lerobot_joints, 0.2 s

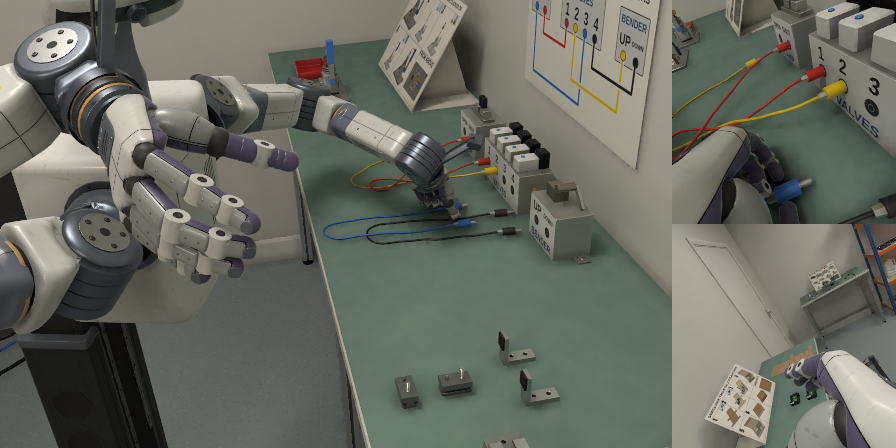R joints 53 124 3 138 76 -88 146, 343 -430 503, 94 -6 -35, -4 -100 7, 96, tips 15 -12 123, 21 106 124, 4 106 125, -13 107 122, -28 104 102. L joints 43 66 -58 115 32 -107 149, 484 440 -4, 35 8 -93, 22 -98 0, 12, tips 18 -28 106, 17 -66 107, 7 -43 74, -10 -40 66, -21 -39 59. Torso joints 654. Base. Camera 467 -868 734, -15 85 -50, 99 13 -7
{"right_j1.pos": 52.7, "right_j2.pos": 123.7, "right_j3.pos": 3.3, "right_j4.pos": 137.8, "right_j5.pos": 76.1, "right_j6.pos": -88.4, "right_j7.pos": 145.5, "right_grip.pos": 100, "right_thumb_x.pos": 14.9, "right_thumb_y.pos": -11.9, "right_thumb_z.pos": 123.1, "right_index_x.pos": 21.1, "right_index_y.pos": 105.6, "right_index_z.pos": 124.2, "right_middle_x.pos": 3.9, "right_middle_y.pos": 106.2, "right_middle_z.pos": 125.3, "right_ring_x.pos": -12.6, "right_ring_y.pos": 106.7, "right_ring_z.pos": 121.6, "right_little_x.pos": -28.1, "right_little_y.pos": 104.4, "right_little_z.pos": 102.2, "left_j1.pos": 42.6, "left_j2.pos": 65.9, "left_j3.pos": -57.6, "left_j4.pos": 114.5, "left_j5.pos": 32.2, "left_j6.pos": -107.2, "left_j7.pos": 149.0, "left_grip.pos": 12, "left_thumb_x.pos": 17.8, "left_thumb_y.pos": -27.9, "left_thumb_z.pos": 105.9, "left_index_x.pos": 17.4, "left_index_y.pos": -66.0, "left_index_z.pos": 107.5, "left_middle_x.pos": 6.6, "left_middle_y.pos": -43.3, "left_middle_z.pos": 73.8, "left_ring_x.pos": -9.6, "left_ring_y.pos": -39.7, "left_ring_z.pos": 66.2, "left_little_x.pos": -21.0, "left_little_y.pos": -38.9, "left_little_z.pos": 59.5, "t1.pos": 654.4, "forward.pos": 0.0, "left.pos": 0.0, "turn_left.pos": 0.0}

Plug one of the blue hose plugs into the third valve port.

{"right_j1.pos": 52.4, "right_j2.pos": 123.8, "right_j3.pos": 3.6, "right_j4.pos": 137.7, "right_j5.pos": 76.1, "right_j6.pos": -88.4, "right_j7.pos": 145.7, "right_grip.pos": 100, "right_thumb_x.pos": 14.9, "right_thumb_y.pos": -11.9, "right_thumb_z.pos": 123.1, "right_index_x.pos": 21.1, "right_index_y.pos": 105.6, "right_index_z.pos": 124.2, "right_middle_x.pos": 3.9, "right_middle_y.pos": 106.2, "right_middle_z.pos": 125.3, "right_ring_x.pos": -12.6, "right_ring_y.pos": 106.7, "right_ring_z.pos": 121.6, "right_little_x.pos": -28.1, "right_little_y.pos": 104.4, "right_little_z.pos": 102.2, "left_j1.pos": 42.6, "left_j2.pos": 65.8, "left_j3.pos": -57.7, "left_j4.pos": 114.3, "left_j5.pos": 32.2, "left_j6.pos": -107.1, "left_j7.pos": 149.0, "left_grip.pos": 5, "left_thumb_x.pos": 17.9, "left_thumb_y.pos": -33.0, "left_thumb_z.pos": 106.0, "left_index_x.pos": 18.4, "left_index_y.pos": -61.0, "left_index_z.pos": 107.5, "left_middle_x.pos": 6.6, "left_middle_y.pos": -43.3, "left_middle_z.pos": 74.0, "left_ring_x.pos": -9.6, "left_ring_y.pos": -39.8, "left_ring_z.pos": 66.4, "left_little_x.pos": -20.8, "left_little_y.pos": -38.9, "left_little_z.pos": 59.1, "t1.pos": 654.2, "forward.pos": 0.0, "left.pos": 0.0, "turn_left.pos": 0.0}
